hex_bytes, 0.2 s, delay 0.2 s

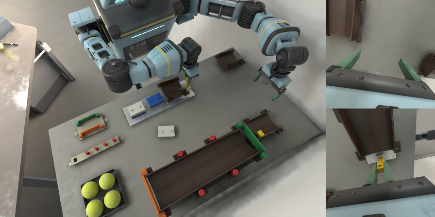R 77 699 527, 1 100 1, -45 -1 89, 17. L 427 678 438, -1 100 0, -40 -1 92, 110. Base. Camera 794, -6 89 46, 100 7 0

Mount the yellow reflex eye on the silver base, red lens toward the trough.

80180082F800800800FFF80080080080080080000B800800800
